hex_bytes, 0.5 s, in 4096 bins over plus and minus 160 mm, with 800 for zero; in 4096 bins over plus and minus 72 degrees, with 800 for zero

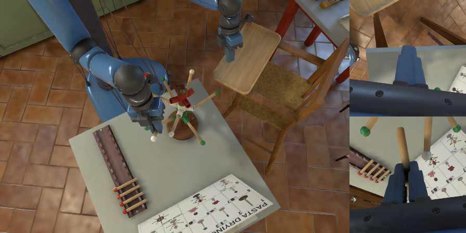R -78 789 282, 22 94 -24, 97 -24 -2, 10. L 190 881 599, 13 95 -27, 39 -30 -87, 0. Base. Camera 1859, -3 93 38, 100 3 0

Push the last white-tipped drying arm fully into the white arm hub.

873B4B7708997725D2E7E800800800800800800FFF800800800
